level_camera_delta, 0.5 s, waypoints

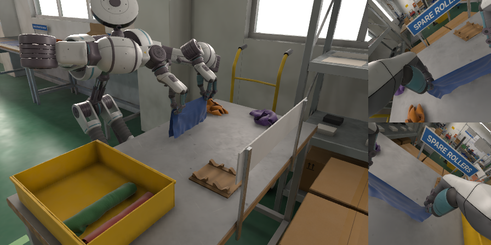R -29 453 1115, -1 100 0, 78 1 -62, 0, tips 20 47 154, 32 62 155, 6 63 155. L 114 453 1297, 0 100 0, -78 0 62, 0, tips 19 -48 154, 29 -65 155, 5 -63 155. Base. Camera 1465, 0 42 91, 100 -1 0

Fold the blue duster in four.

R525538480502500503500t505531487i496481491m501489495 L524539480502500504500t505467486i500522490m502511494 B500500500
